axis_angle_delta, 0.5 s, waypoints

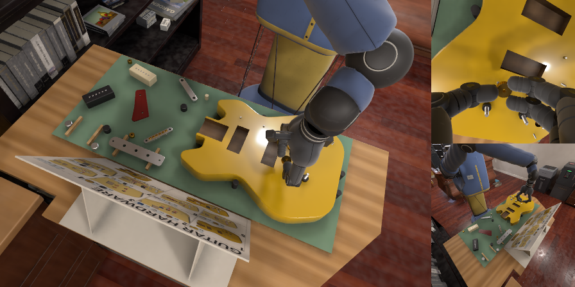R 748 236 98, -14 -8 -99, -86 -49 16, 11, tips 0 -18 159, 15 15 161, -15 15 161. Base. Camera 1153 245 716, -47 -24 -85, -56 82 8

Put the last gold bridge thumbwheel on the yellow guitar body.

position: 0.1 0.8 -0.6; rotation: 0.72 -0.67 -0.18 0.5; gripper: 0.0; thumb: 0.0 0.6 -0.3; index: 0.0 -0.6 -0.3; middle: 0.0 -0.5 -0.2
base: 0.0 0.0 0.0
